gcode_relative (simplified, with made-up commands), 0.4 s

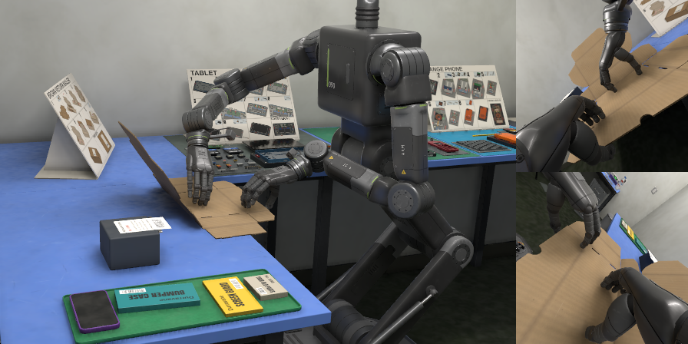R 448 -87 17, 15 1 -99, 7 100 2, 77, tips 14 -1 124, 19 90 125, 4 93 126, -12 93 122, -27 93 108. L 321 11 10, 42 1 -91, -91 -2 -42, 50, tips 15 -14 124, 21 -79 125, 4 -80 125, -12 -80 122, -28 -82 109. Base. Camera 1019 1663 623, -38 -88 -28, -92 38 4

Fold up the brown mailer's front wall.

T1 G91 G1 X0.3 Y0.0 Z-0.4 A0.0 B0.0 C0.0 S75.2
T1 M100 (thumb) 0.0 1.1 0.6
T1 M100 (index) 0.9 1.4 -0.1
T2 G91 G1 X16.1 Y1.1 Z34.5 A0.0 B0.0 C0.0 S42.0
T2 M100 (thumb) -0.5 -1.2 0.1
